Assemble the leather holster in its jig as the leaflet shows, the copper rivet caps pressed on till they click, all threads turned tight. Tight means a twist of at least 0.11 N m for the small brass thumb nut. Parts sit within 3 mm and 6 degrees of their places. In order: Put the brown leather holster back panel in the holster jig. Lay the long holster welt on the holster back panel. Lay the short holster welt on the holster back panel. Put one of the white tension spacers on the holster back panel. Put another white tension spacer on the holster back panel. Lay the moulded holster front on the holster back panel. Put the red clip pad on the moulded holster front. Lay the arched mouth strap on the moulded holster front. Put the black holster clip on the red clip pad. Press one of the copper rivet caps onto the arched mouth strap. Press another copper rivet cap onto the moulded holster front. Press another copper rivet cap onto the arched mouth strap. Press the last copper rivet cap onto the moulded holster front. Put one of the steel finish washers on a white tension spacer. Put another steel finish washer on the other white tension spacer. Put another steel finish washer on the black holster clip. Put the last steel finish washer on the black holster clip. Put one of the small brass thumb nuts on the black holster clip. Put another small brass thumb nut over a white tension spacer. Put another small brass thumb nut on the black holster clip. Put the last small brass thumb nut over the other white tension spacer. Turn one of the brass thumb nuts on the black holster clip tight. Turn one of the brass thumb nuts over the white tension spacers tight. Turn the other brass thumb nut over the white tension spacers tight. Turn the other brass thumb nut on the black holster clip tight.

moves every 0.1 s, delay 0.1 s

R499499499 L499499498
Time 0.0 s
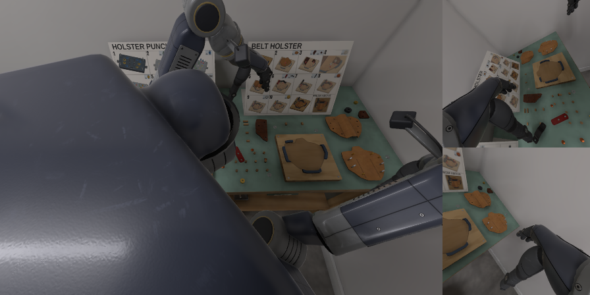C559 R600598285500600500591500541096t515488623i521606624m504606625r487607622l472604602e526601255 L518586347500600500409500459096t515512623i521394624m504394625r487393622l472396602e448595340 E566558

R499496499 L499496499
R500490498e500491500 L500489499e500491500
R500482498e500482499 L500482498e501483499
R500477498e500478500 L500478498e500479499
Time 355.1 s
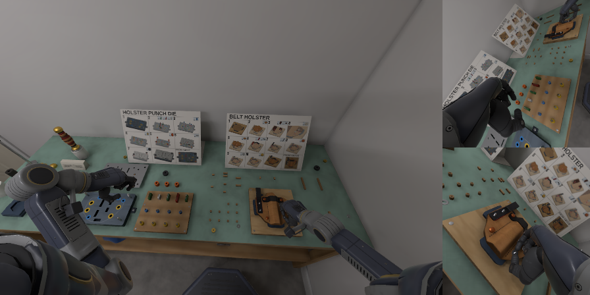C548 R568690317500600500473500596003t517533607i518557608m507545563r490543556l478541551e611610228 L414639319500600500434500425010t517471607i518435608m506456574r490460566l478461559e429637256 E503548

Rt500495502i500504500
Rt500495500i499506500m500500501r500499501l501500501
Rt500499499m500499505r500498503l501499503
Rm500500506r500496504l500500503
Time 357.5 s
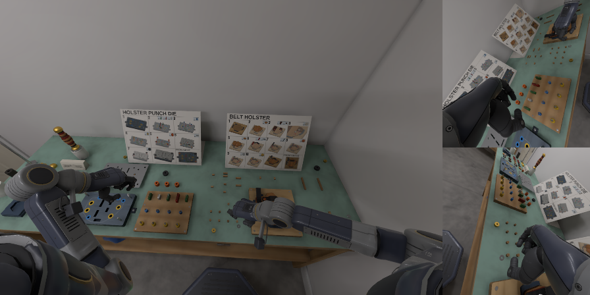C548 R518680310500600500413500550013t517527607i518567608m506544574r490540566l479539560e610607267 L414639318500600500434500425010t517471607i518435608m506456574r490460566l478461559e429637256 E503548

hold
hold
hold
R500511499500498500500
R501523499500497500500
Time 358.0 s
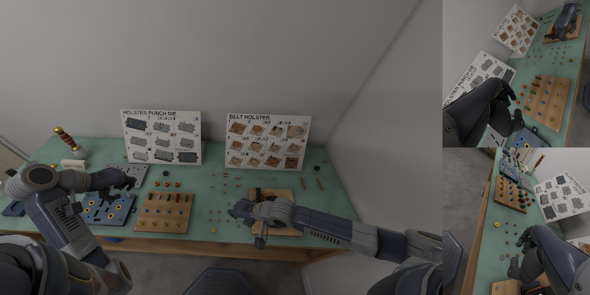C548 R518680310500600500413500550013t517527607i518567608m506544574r490540566l479539560e610607267 L414639318500600500434500425010t517471607i518435608m506456574r490460566l478461559e429637256 E503548

R500529499500497500500
R500530499500497500500
R500525499
R500519499
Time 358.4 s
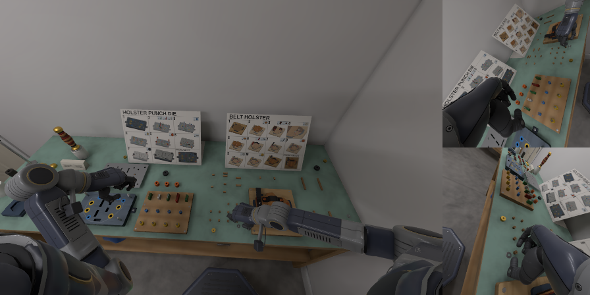C548 R518692310500600500411500546013t517527607i518567608m506544574r490540566l479539560e607608270 L414639318500600500434500425010t517471607i518435608m506456574r490460566l478461559e429637256 E503548

R500513499
R501508499
hold
R501501499
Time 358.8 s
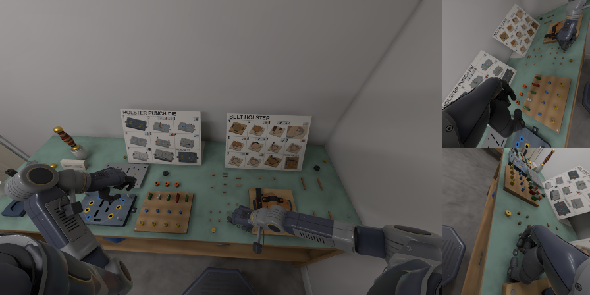C548 R518698310500600500411500545013t517527607i518567607m506544574r490540566l479539560e605610271 L414639318500600500434500425010t517471607i518435608m506456574r490460566l478461559e429637256 E503548

Rt500504500i500496501
Rt500505500
Ri500495500
R501501498i500495500
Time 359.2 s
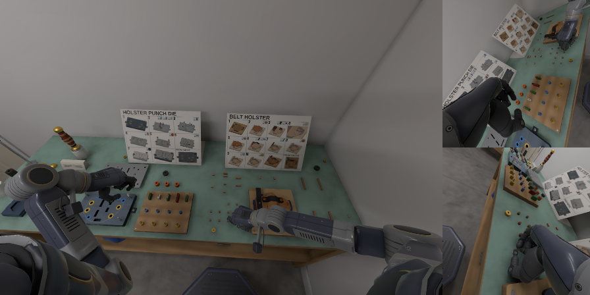C548 R518698310499600500411499545008t517531606i518564608m506544574r490540566l479539560e605610271 L414639318500600500434500425010t517471607i518435608m506456574r490460566l478461559e429637256 E503548

Rt500501500i500495500
Rt500501500i500496500
Rt500502500i500496500
Ri500498500
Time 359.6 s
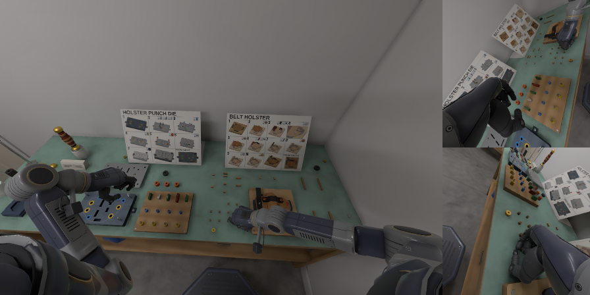C548 R518698310499600500411499545003t517533606i518559607m507544574r490540566l479539560e605610271 L414639318500600500434500425010t517471607i518435608m506456574r490460566l478461559e429637256 E503548

Rt500501499
Rt501503498i501497498m500500497r500500497l500500497
hold
Rt501504498i501496498m500500497r500500497
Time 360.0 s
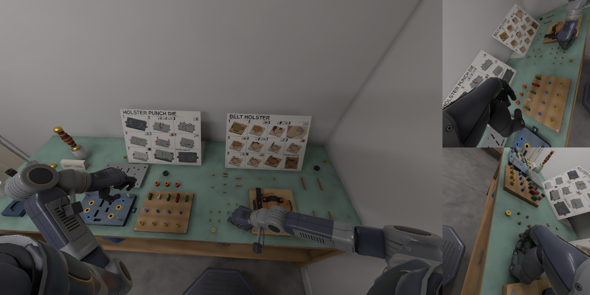C548 R518698310499600500411499545003t517533606i518559607m507544572r490540564l479539558e605610271 L414639318500600500434500425010t517471607i518435608m506456574r490460566l478461559e429637256 E503548

Rm500500497r500500497l501501498
Rm500500497l501501498
Rm500500497r500500497l501501498
R500498499m500500497l500500498
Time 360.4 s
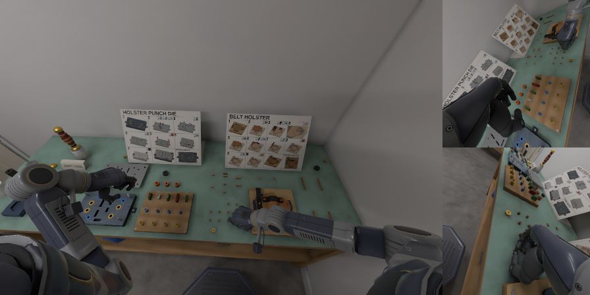C548 R518698310499600500411499545003t517533606i519559607m507544569r490540561l479540555e605610271 L414639318500600500434500425010t517471607i518435608m506456574r490460566l478461559e429637256 E503548

R500495499
R500492499m500500497r500501498l500501498
R501491499t500503499i500496499
R500489499t500502499i500497499m500501500r499502500l500501500
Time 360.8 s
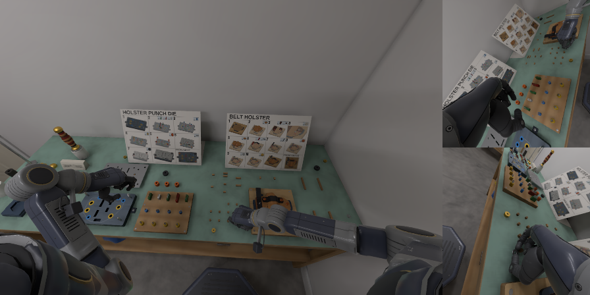C548 R518696309500600500411500545003t517533606i519559608m507544565r490540558l479541553e605610270 L414639318500600500434500425010t517471607i518435608m506456574r490460566l478461559e429637256 E503548

R500485499m500500502l500500501
R500476499t500501500i500499500m500500503r500501502l500499502
R501470499r500500501
R500473499t500503501i500497501m500500508r500499507l500498506
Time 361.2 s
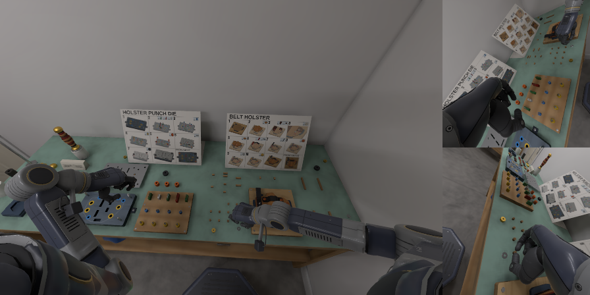C548 R518687309500600500411500545000t517536605i519556607m507544567r490542560l478540554e608607270 L414639318500600500434500425010t517471607i518435608m506456574r490460566l478461559e429637256 E503548

R500479499t500504501i500496501
R500488499i500496501r500499505
R500496499t500504500
Rt500504500l501500500
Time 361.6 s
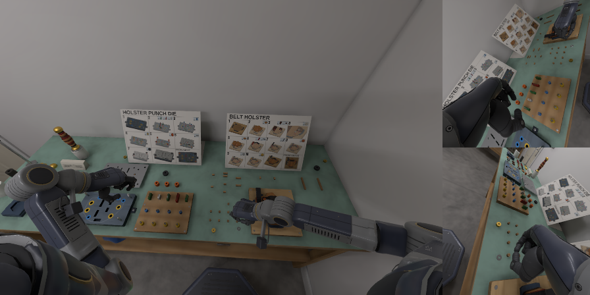C548 R518680309500600500411500545000t517539607i519552608m507544574r490540566l478539559e610604270 L414639318500600500434500425010t517471607i518435608m506456574r490460566l478461559e429637256 E503548

Rt500501499i500497498r500500499
Rt501502498i501496497m500500498r500500498l501500498
Rt500500498i500498498
Rt500495501i499506500m499500499l500501500
Rt500490500i498513500m499500501r500500501l500500501
Rt500488500i498514500l500500502
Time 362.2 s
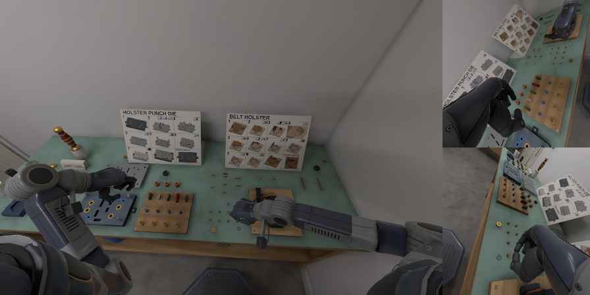C548 R518680309500600500411500545000t517537606i519555608m506544573r490540565l479539558e610604270 L414639318500600500434500425010t517471607i518435608m506456574r490460566l478461559e429637256 E503548

Rm500500501l500500501
Rr500500501
hold
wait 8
R500510496500503500500
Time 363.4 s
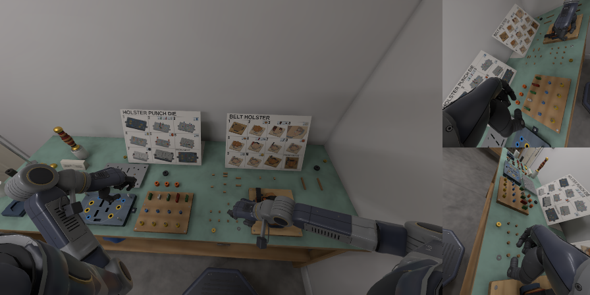C548 R518680309500600500411500545013t517527606i517567608m506544574r490540566l479539560e610604270 L414639318500600500434500425010t517471607i518435608m506456574r490460566l478461559e429637256 E503548

R500522493500506500500
R500528493500507500500
R500529494500506500500
R500526496
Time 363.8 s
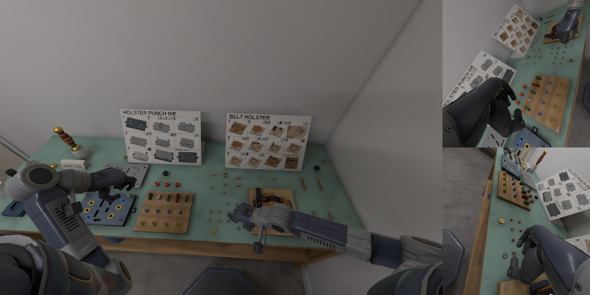C548 R518688308500600500414500552013t517527606i517567608m506544574r490540566l479539560e607611263 L414639318500600500434500425010t517471607i518435608m506456574r490460566l478461559e429637256 E503548

R500519498
R500513499
R500508500
hold
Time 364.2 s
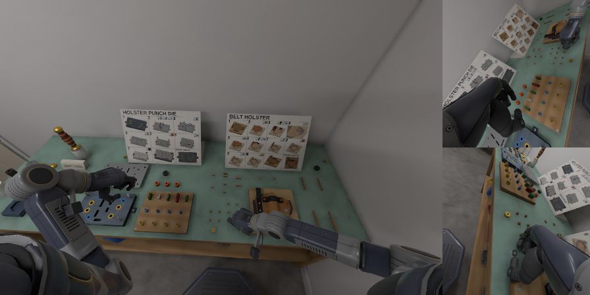C548 R518697307500600500416500554013t517527606i517567608m506544574r490540566l479539560e604615261 L414639318500600500434500425010t517471607i518435608m506456574r490460566l478461559e429637256 E503548

hold
Rt500504500i500497500
Rt500505500i500496500
Ri500496500
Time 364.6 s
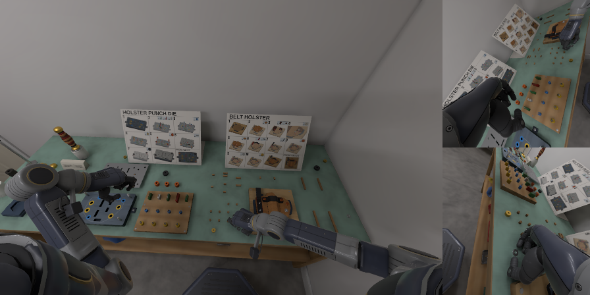C548 R518698307500600500416500554011t517529606i517565607m506544574r490540566l479539560e604615261 L414639318500600500434500425010t517471607i518435608m506456574r490460566l478461559e429637256 E503548

Ri500496500
Rt500501500i500496500
Rt500502500i500496500
Rt500503500i500496500
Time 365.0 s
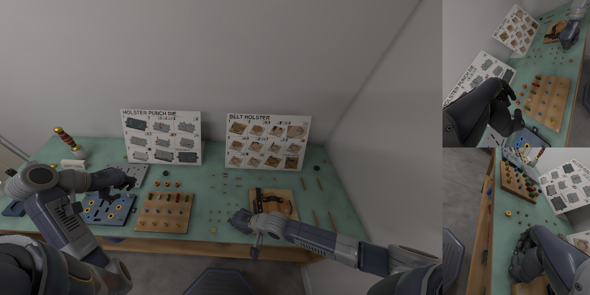C548 R518698307500600500416500554005t517532606i518561607m506544574r490540566l479539560e604616261 L414639318500600500434500425010t517471607i518435608m506456574r490460566l478461559e429637256 E503548

Rt500503500i500496500
Rt500499500i500499500
R501501499t501502498i501497498m500500499r500500498l500500499
Rm500500497r500500497l501500497
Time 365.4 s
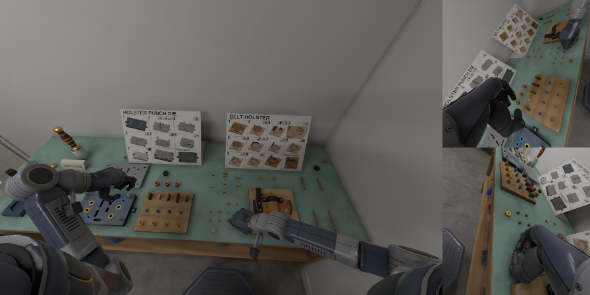C548 R518698307500600500416500554003t517533607i518559608m506544574r490540566l479539560e604615261 L414639318500600500434500425010t517471607i518435608m506456574r490460566l478461559e429637256 E503548

Rt500504499i500496499r500500497
Rm500500497r500500497l501501497
Rm500500497r500500497
R500500499m500500497r500500497l500500498
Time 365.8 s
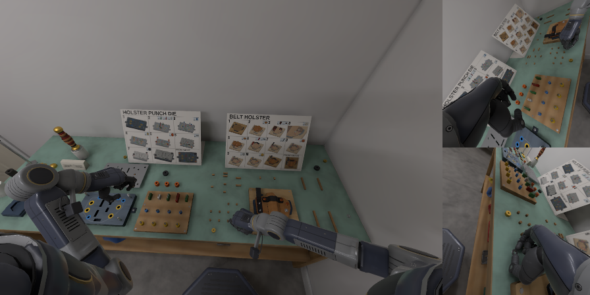C548 R518698307500600500416500554003t517533607i518558608m506544570r490540562l479540556e604615261 L414639319500600500434500425010t517471607i518435608m506456574r490460566l478461559e429637256 E503548

R500497499t501504498m500500497r500500497l500500498
R500493499
R500490499i501496498m500500497r500501498l500501498
R501488499t500503498i501497498
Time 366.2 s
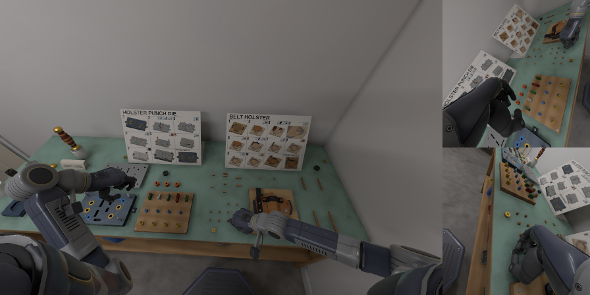C548 R518696307500600500416500554002t518533607i518558608m506544567r490540559l479540554e605615261 L414639318500600500434500425010t517471607i518435608m506456574r490460566l478461559e429637256 E503548

R501479499t500503499m500500501r500502500l500501500
R500470500l500500501
R499468499i500497499r500501502
R500472499m500500501l500499501
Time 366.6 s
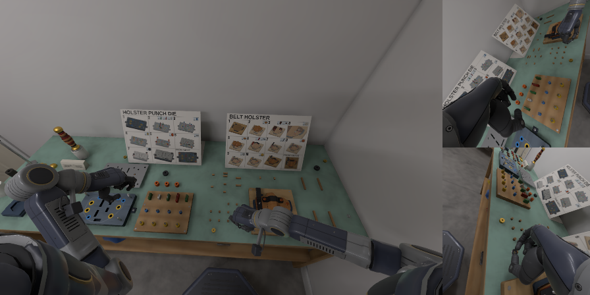C548 R518686307500600500416500554003t518533607i519558608m506544567r490542559l478541553e607612261 L414639318500600500434500425010t517471607i518435608m506456574r490460566l478461559e429637256 E503548

R500483499
hold
hold
hold
R512500507500508500500t500504498i501496498
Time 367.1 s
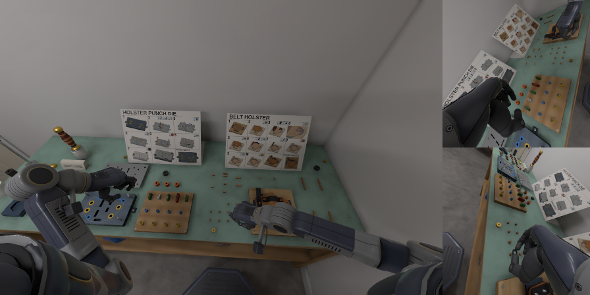C548 R518680307500600500416500554002t518533607i518558608m506544567r490542560l478540554e609610261 L414639318500600500434500425010t517471607i518435608m506456574r490460566l478461559e429637256 E503548

R525500515500516500500r500500499
R534499522500523500500m500500499l501501499
R540500526500527500500r499500498
R540502525500527500500
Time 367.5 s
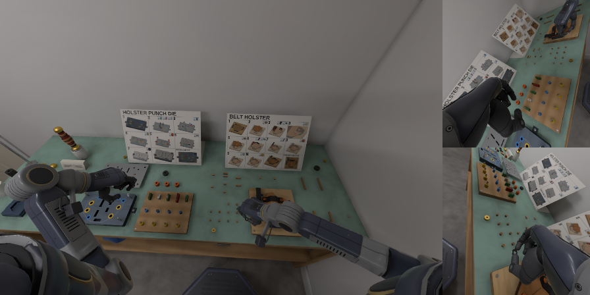C548 R527680313500600500430500571002t518533607i519558608m506544567r490542560l478540554e610612253 L414639318500600500434500425010t517471607i518435608m506456574r490460566l478461559e429637256 E503548

R534505522501524499500t500505498m500501499
R521511514501515499500i501495497m500501498r500501499l500500499
R510516506500506499500t501506497i501494497m500501498r500501498
R504511502m500500498l500501498
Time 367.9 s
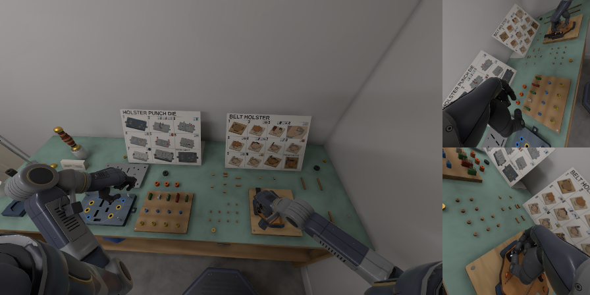C548 R542683323500600500457500590003t517533607i519558608m506545565r490542558l479541553e606617243 L414639319500600500434500425010t517471607i518435608m506456574r490460566l478461559e429637256 E503548

hold
R500500499m500500499r500500499
hold
hold
hold
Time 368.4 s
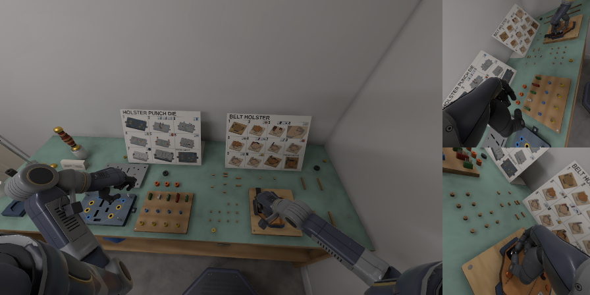C548 R543686324500600500458500591003t518533607i519558608m506545563r490543556l478542551e605618243 L414639319500600500434500425010t517471607i518435608m506456574r490460566l478461559e429637256 E503548

R499499498
hold
R500500499
R500502499
R500503499
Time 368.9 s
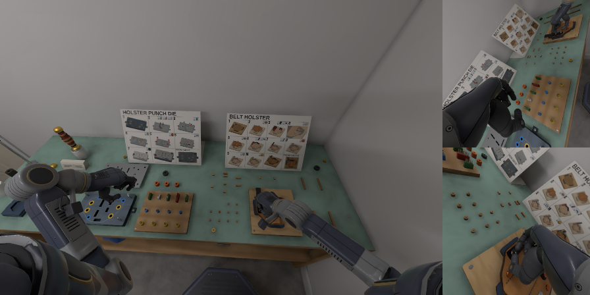C548 R543686323500600500458500591003t518533607i519558608m506545563r490543556l478542551e605618242 L414639319500600500434500425010t517471607i518435608m506456574r490460566l478461559e429637256 E503548

R500503499
R500505499
R500506499
R500506498t500508496i501493497
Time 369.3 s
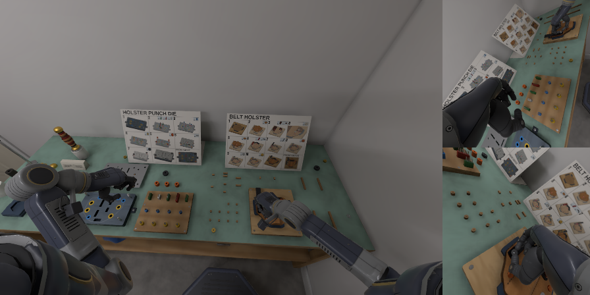C548 R542687324500600500458500591003t517533607i519557607m506545563r490543556l478542551e604619242 L414639319500600500434500425010t517471607i518435608m506456574r490460566l478461559e429637256 E503548

Rt501509496
Rt502510495
Rt501506497i501495498r500501499
hold
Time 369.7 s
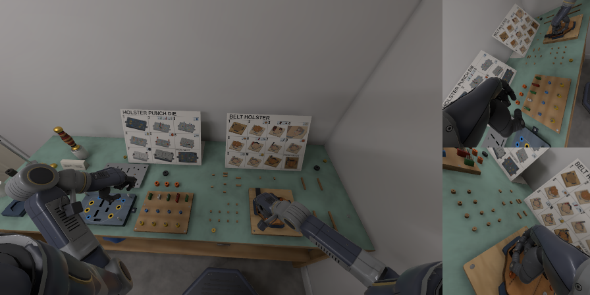C548 R542688323500600500458500591000t518537605i519554606m506545563r490543556l478542551e604619242 L414639319500600500434500425010t517471607i518435608m506456574r490460566l478461559e429637256 E503548

hold
Rt500505499
Rt500504499i501494497
R500500500
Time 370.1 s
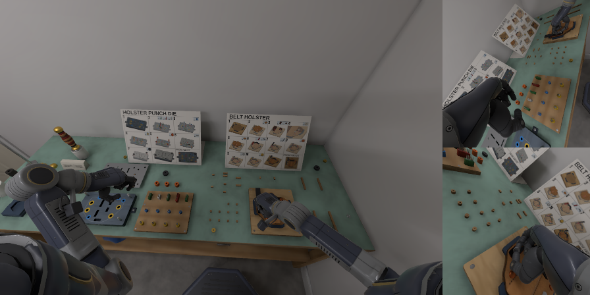C548 R542688323500600500458500591000t518538604i519554606m506545563r490543556l478542551e604619242 L414639319500600500434500425010t517471607i518435608m506456574r490460566l478461559e429637256 E503548

R500497500t500502500i500496498
R500494499i500497498
R500491499t500502500i501496498
R500490498
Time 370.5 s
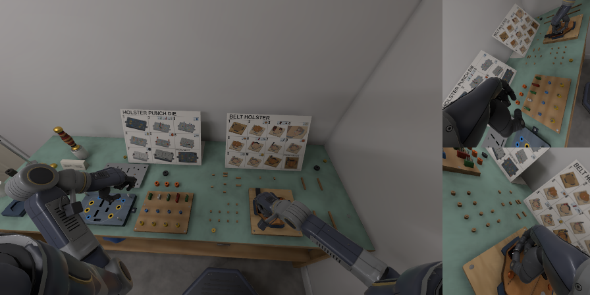C548 R542687323500600500458500591000t518539605i519552606m506545563r490543556l478542551e604619242 L414639319500600500434500425010t517471607i518435608m506456574r490460566l478461559e429637256 E503548

R495490494498502500500i500498500r500500501
R488490489496506499500m500500501r500499501l500500501
R479494482494510498500
R473499477491512498500r500499501l501499501
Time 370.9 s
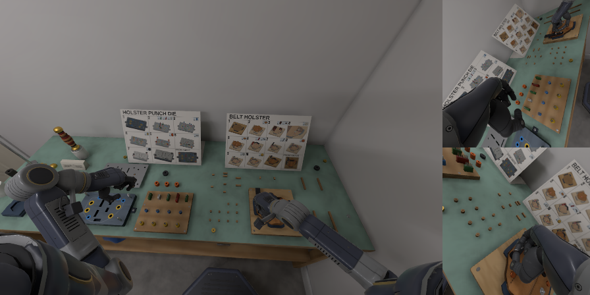C548 R539683320501600496464505593000t518538606i519552606m506545564r490543557l478542551e602620241 L414639318500600500434500425010t517471607i518435608m506456574r490460566l478461559e429637256 E503548

R471501475490513497500t500502500m500500501l501499501
R472502475490514497500r500500501
R476506478492512498500m500500502
R481511483493509498500l500500501
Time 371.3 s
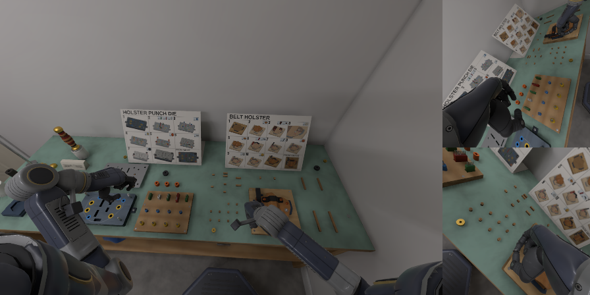C548 R527683309502598481484519597000t517539606i519552606m506545564r490542558l479541552e590630240 L414639319500600500434500425010t517471607i518435608m506456574r490460566l478461559e429637256 E503548

R489517489496505499500i500497499e492504508
R496521495e502499508
R500522498500500500500
R501520499
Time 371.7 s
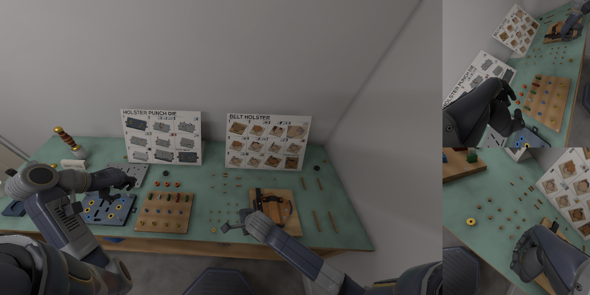C548 R523691305502597476491524597000t517539606i519552607m506545566r490542558l478541553e586632242 L414639319500600500434500425010t517471607i518435608m506456574r490460566l478461559e429637256 E503548

R501512499
R500503499
hold
hold
R500502499t500503499i501497498
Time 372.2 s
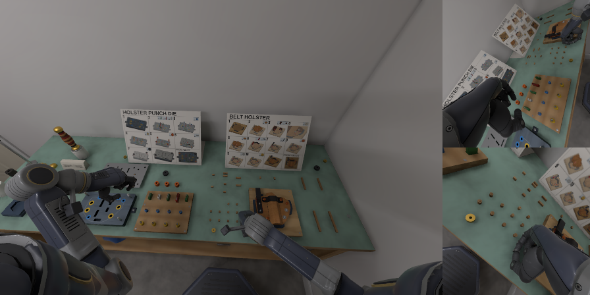C548 R523696305502597476491524597000t517539606i519552607m506545566r490542558l478541553e586632242 L414639319500600500434500425010t517471607i518435608m506456574r490460566l478461559e429637256 E503548

R500504499m500500499
R500504500l500500499
R501503500r500500499
R501502500
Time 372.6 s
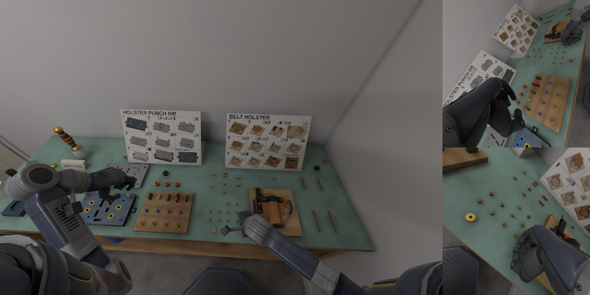C548 R522697305502597476491524597000t517539606i520551607m506545565r490542558l478541553e585632242 L414639319500600500434500425010t517471607i518435608m506456574r490460566l478461559e429637256 E503548

R501501501i500498499
Rt500501500i500499500
Rt500499500i500501500r500500501
R501501500t500498500i500503500
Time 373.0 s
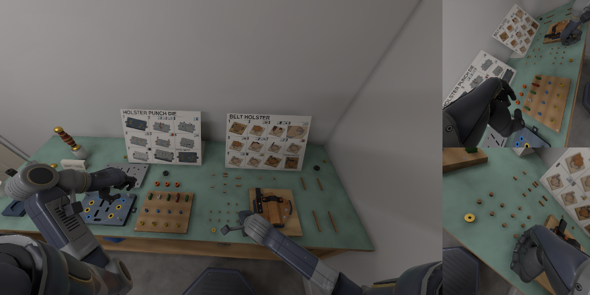C548 R522697306502597476491524597000t517538607i520551606m506545565r490542557l478541552e585632243 L414639319500600500434500425010t517471607i518435608m506456574r490460566l478461559e429637256 E503548

Rt500497499i500505500
Rt500496500i499506501
Rt500489500i498517502m500499504r500500502l500500502
Rt500488500i497524502m500500506l501497503
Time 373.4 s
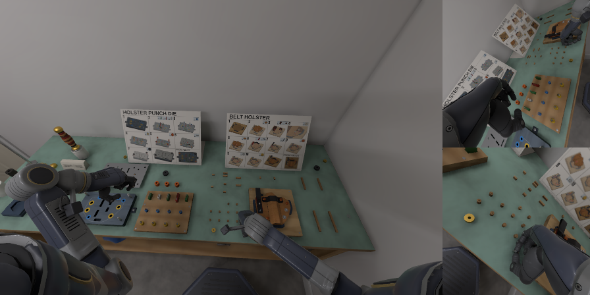C548 R522697306502597476491524597000t517535606i520553605m506545565r490542558l478541552e585632243 L414639319500600500434500425010t517471607i518435608m506456574r490460566l478461559e429637256 E503548

Rt500491500i496524502m500500506r500497504l501499505
Ri496519501m500500505r500498504
Rt500498500i497513502l500500503
R502503499501500499500r500500502l500500502
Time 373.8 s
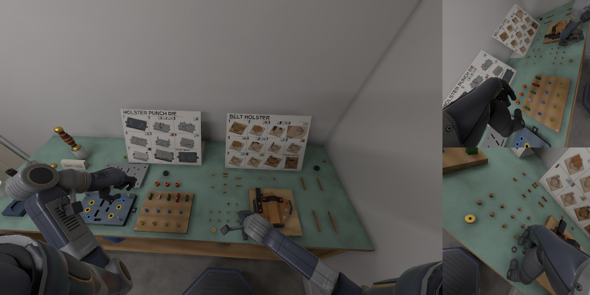C548 R522697306502597477490523597020t517523607i517574605m506544572r490540562l479539557e585632243 L414639319500600500434500425010t517471607i518435608m506456574r490460566l478461559e429637257 E503548

R502503499503500500500i498507504m500500501r500500502
R502503500505501500500i498505504r500500502l500500501
R503503500507501500500i498503504
R503502499508500500500i498502503
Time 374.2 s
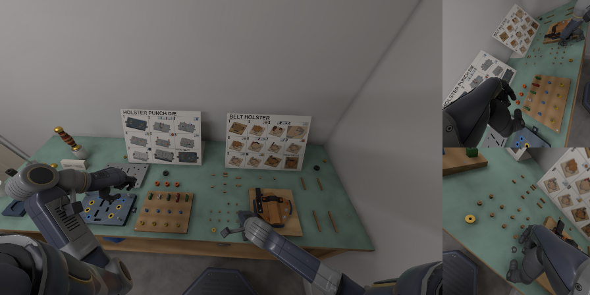C548 R522697306501598482491518598024t517522606i516578606m506544574r490540565l478539559e587631243 L414639319500600500434500425010t517471607i518435608m506456574r490460566l478461559e429637257 E503548

R502501499508500500500i499501503e510494502
R502501499508501500500i499499502
R501501499508500501500i499498502e509495503
R501500498505500501500i499497501
